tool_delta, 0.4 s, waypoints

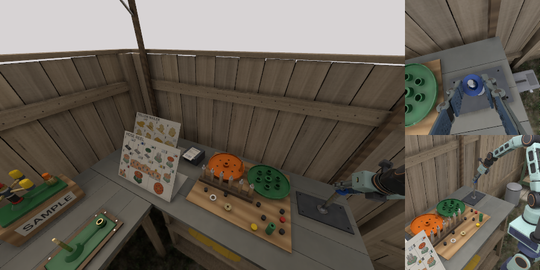R 618 528 350, 21 86 47, 91 1 -42, 39. Base. Camera 727, 0 57 82, 100 0 0

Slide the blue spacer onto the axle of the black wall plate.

R447501589500500500491 B500500500
